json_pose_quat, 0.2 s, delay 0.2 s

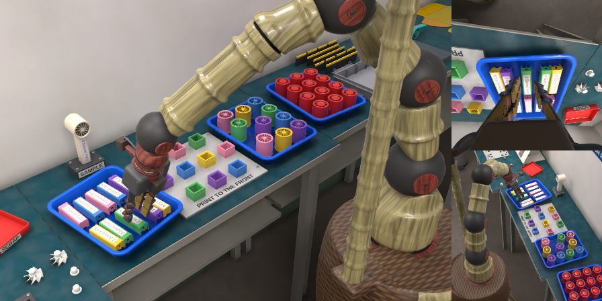R 326 551 859, 35 14 -93, -39 92 0, 30. Base. Camera -565 781 1660, 72 -38 -58, -47 -88 -1
{"arm": {"position": [0.326, 0.551, 0.859], "rotation": [0.187, -0.193, 0.962, 0.036], "gripper": 0.030}, "base": [0.000, 0.000, 0.000]}

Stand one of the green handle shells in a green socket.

{"arm": {"position": [0.329, 0.552, 0.834], "rotation": [0.186, -0.197, 0.962, 0.037]}}
